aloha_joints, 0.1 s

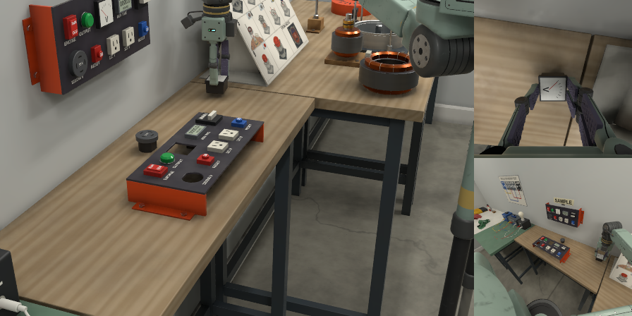R joints 44 103 -85 95 -77 94 35, 751 46 54, 0 0 -100, 30 -95 0, 48. Torso joints 618. Camera -55 1325 578, 45 -77 -45, -86 -51 0
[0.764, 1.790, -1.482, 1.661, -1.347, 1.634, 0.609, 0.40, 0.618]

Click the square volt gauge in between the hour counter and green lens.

[0.726, 1.839, -1.434, 1.639, -1.298, 1.689, 0.546, 0.30, 0.618]
